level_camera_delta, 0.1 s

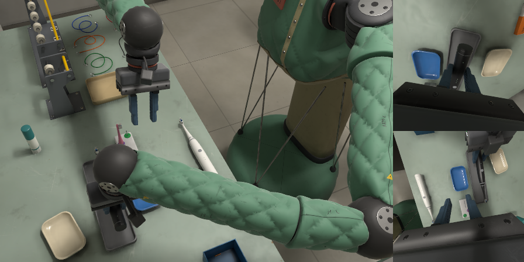R -122 671 615, -4 94 -35, -90 -19 -39, 34. L -188 794 452, -20 97 17, -92 -12 -38, 27. Camera 869, 0 76 65, 100 0 0

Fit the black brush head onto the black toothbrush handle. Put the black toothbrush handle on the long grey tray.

R500500501500500500500 L492505497500500500473
